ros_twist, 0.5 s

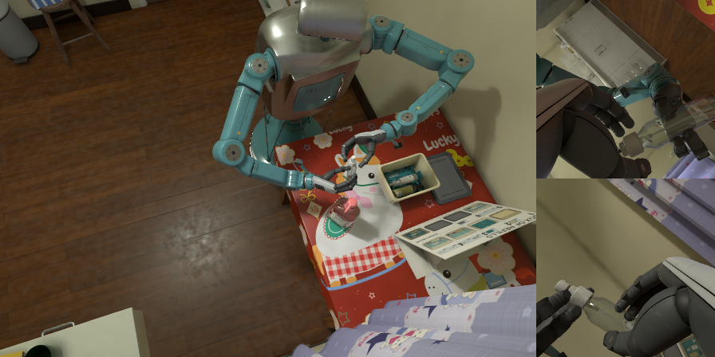R 520 -51 947, -7 97 22, 95 0 31, 25, tips 15 26 124, 21 66 125, 4 66 125. L 498 -42 997, 61 -78 -15, 79 58 22, 41, tips 15 -19 124, 22 -75 125, 4 -74 125. Base. Camera 834 -537 2061, -34 17 -93, 39 92 3

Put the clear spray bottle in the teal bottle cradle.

right_twist: {linear: {x: -0.002, y: 0.001, z: 0.000}, angular: {x: 0.18, y: -0.01, z: -0.57}}
right_gripper: {position: 0.010}
right_thumb: {thumb_x: -0.002, thumb_y: 0.000, thumb_z: 0.000}
right_index: {index_x: 0.000, index_y: 0.000, index_z: 0.000}
right_middle: {middle_x: 0.000, middle_y: 0.000, middle_z: 0.000}
left_twist: {linear: {x: -0.002, y: -0.004, z: 0.000}, angular: {x: -0.20, y: 0.00, z: 0.72}}
left_gripper: {position: 0.041}
left_thumb: {thumb_x: 0.000, thumb_y: 0.000, thumb_z: 0.000}
left_index: {index_x: 0.000, index_y: 0.000, index_z: 0.000}
left_middle: {middle_x: 0.000, middle_y: 0.000, middle_z: 0.000}
cmd_vel: {linear: {x: 0.000, y: 0.000}, angular: {z: 0.000}}
